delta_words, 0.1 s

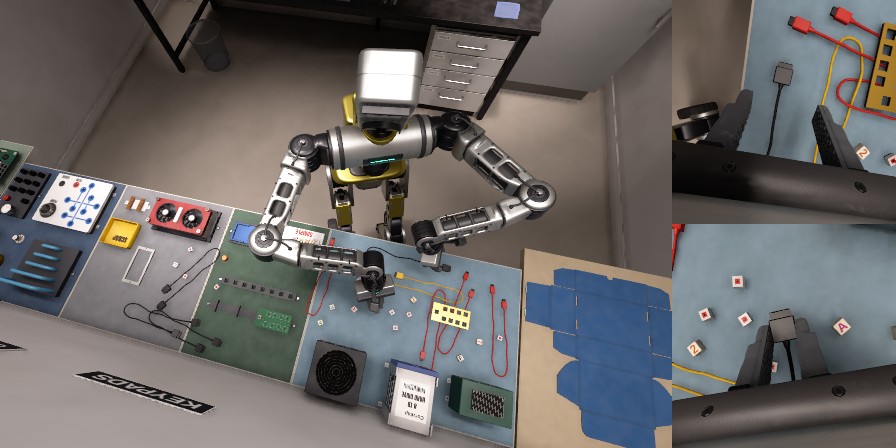R 76 1006 94, 8 90 -43, -98 0 -20, 23. L 288 997 238, 42 90 -13, -29 -1 -96, 59. Base. Camera 1935, -5 94 34, 100 5 0

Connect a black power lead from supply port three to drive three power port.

R right 0 close 23 L right 4 down 5 near 1 cw 1 close 6 B500500500
